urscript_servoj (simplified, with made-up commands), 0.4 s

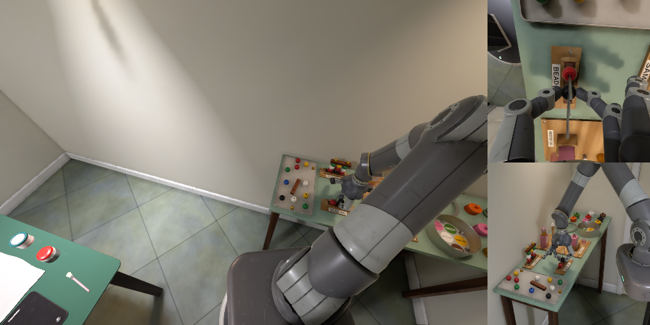R joints 60 44 17 112 -33 32 -11, 407 -354 63, 0 0 -100, 92 -38 0, 22, tips 0 -24 175, 30 108 170, 0 21 177, -30 94 176. Torso joints 891. Base. Camera 16 149 894, 62 -6 -78, -10 -100 0
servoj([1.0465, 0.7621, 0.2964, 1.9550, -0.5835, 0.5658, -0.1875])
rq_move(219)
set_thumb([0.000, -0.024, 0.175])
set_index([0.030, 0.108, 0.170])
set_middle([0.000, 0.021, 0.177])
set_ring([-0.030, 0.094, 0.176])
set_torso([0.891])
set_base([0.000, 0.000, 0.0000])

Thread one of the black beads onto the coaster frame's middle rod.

servoj([1.0382, 0.7976, 0.2835, 1.9482, -0.5994, 0.5288, -0.1576])
rq_move(220)
set_thumb([0.000, -0.025, 0.175])
set_middle([0.000, 0.022, 0.177])
set_base([0.000, 0.000, -0.0002])
